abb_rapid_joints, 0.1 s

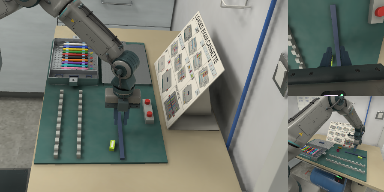R joints 18 47 -9 78 8 55 -116, 623 -238 68, 0 0 -100, 100 -3 0, 20. Torso joints 579. Base. Camera 493 -1229 949, 16 78 -61, 99 -12 10
MoveAbsJ [17.6,47.2,-8.9,78.1,8.2,55.5,-116.4], vmax, fine, tool0;
g_MoveTo 20.3;
Set_torso [579.0];
Set_base [0.0,0.0,0.0];

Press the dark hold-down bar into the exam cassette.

MoveAbsJ [18.4,48.4,-8.6,77.0,7.9,54.9,-117.7], vmax, fine, tool0;
